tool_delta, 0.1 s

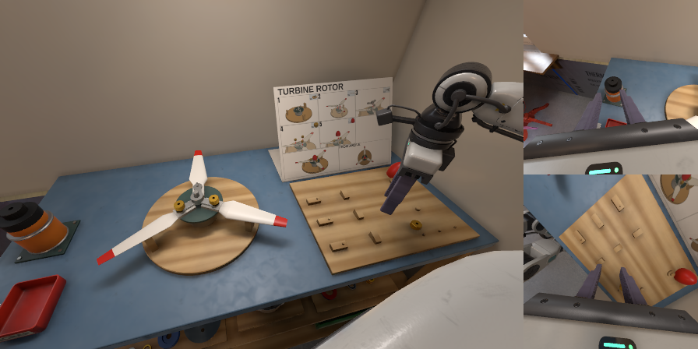R 299 371 322, 0 100 0, 54 0 84, 43. L -490 267 190, -43 67 61, 82 0 57, 43. Base. Head -28 42. Camera 492, 0 67 74, 100 0 0

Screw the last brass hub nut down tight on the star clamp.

R466522515500500492500 L500500500500500500500 B500500500
